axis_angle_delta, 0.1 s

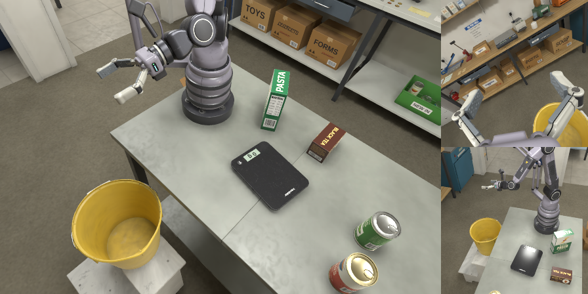R 394 -193 1281, 55 -80 -24, -84 -52 -18, 92. Camera 768 -26 1609, -60 7 -80, 4 100 6

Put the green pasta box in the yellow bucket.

position: -0.9 1.5 -2.2; rotation: 0.83 -0.25 -0.51 8.8
